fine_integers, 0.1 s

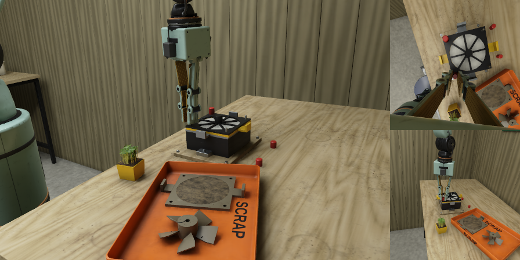R 368 -473 117, 0 0 -100, -37 -93 0, 16. Base. Camera -371 -1000 408, 77 53 -35, 55 -83 -5
36768,-47269,11709,30837,-5981,-3,1588,0,0,0

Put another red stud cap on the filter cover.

36760,-47261,10536,30834,-5976,2,14,-10,-4,1
